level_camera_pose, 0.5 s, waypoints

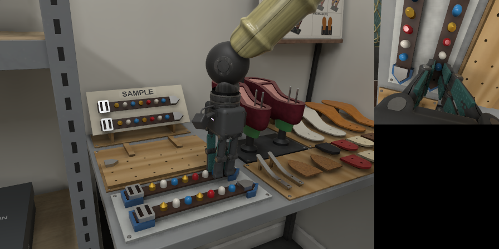R 81 299 540, 0 100 0, -42 0 91, 18. Camera 325, 1 35 94, 100 -2 0
R520575385500600500458500591018

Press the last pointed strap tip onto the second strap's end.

R519572385500600500458500591033
